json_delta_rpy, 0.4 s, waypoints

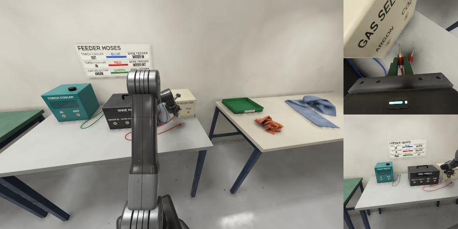R 606 -364 88, 19 -39 -90, -90 -43 0, 15. Base. Camera -86 -36 600, 77 -32 -55, -39 -92 0

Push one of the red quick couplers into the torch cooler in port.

{"arm": {"position": {"x": -7.7, "y": 15.3, "z": 33.8}, "grip": 0.00}}
